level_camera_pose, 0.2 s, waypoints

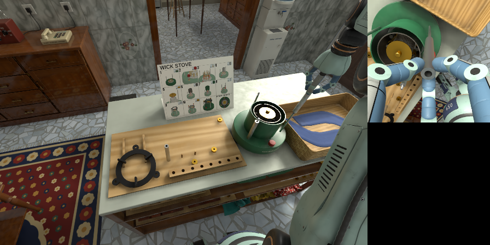R 481 392 491, 0 100 2, 20 2 -98, 11, tips 0 -14 146, 12 6 145, -11 6 145. Base. Head -12 50. Camera 1534, 0 77 64, 100 0 0
R620598373500600502520502402011t500500500i500500500m500500500 B500500500 E500500

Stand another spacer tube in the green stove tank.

R620599373500600502520502402000t500516491i483487488m518488487
